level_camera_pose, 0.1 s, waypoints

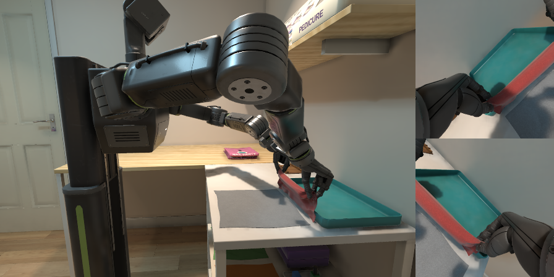R 297 250 539, -1 100 0, 99 0 14, 0, tips 12 29 105, 20 41 105, 6 42 106, -8 36 47, -18 35 42. L 282 251 753, -1 100 0, -100 -1 1, 0, tips 14 -30 105, 22 -43 106, 6 -43 106, -8 -36 47, -18 -35 43. Base. Camera 328, 0 15 99, 100 2 0
R574563385499600500599500514000t500500500i500500500m500500500r500500500l500500500 L570563438499600500400499501000t500500500i500500500m500500500r500500500l500500500 B500500500

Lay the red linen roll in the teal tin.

R591570386503600500600497503000t504530486i496486494m498486492 L587570439502600500400502498000t502470486i494514493m497515491l501501500
